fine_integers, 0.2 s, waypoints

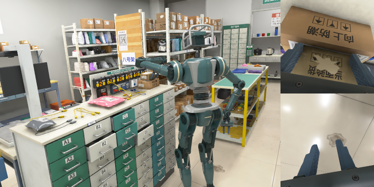R 93 -379 584, -1 -1 -100, 44 90 -1, 34. L 489 212 1157, 42 33 -84, -61 79 1, 90. Base. Camera -1477 1000 1515, 92 -30 -24, -32 -95 -6
9262,-37865,58357,-7140,-30524,134,3357,48856,21225,115679,-8287,24573,2551,9037,0,0,0

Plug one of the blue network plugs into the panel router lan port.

9256,-37863,58360,-7140,-30524,134,3357,48972,21390,114680,-8303,24561,2494,9037,-9,1,0
